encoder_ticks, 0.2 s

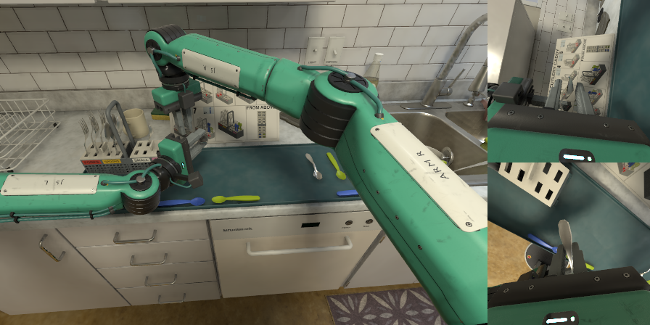R joints 99 -8 -87 49 -85 97 14, 677 127 1106, 0 -1 -100, 69 -72 1, 13. L joints 90 47 -108 124 -24 -51 -161, 633 81 1101, 87 -50 0, 0 0 -100, 25. Torso joints 648. Base. Head -3 41. Camera 140 -3 1447, 75 -4 -66, -6 -100 0
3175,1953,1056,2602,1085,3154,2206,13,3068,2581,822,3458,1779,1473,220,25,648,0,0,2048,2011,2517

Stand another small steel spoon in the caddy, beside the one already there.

3175,1953,1056,2603,1085,3154,2206,3,3069,2582,822,3460,1781,1473,220,4,648,0,0,2048,2011,2516
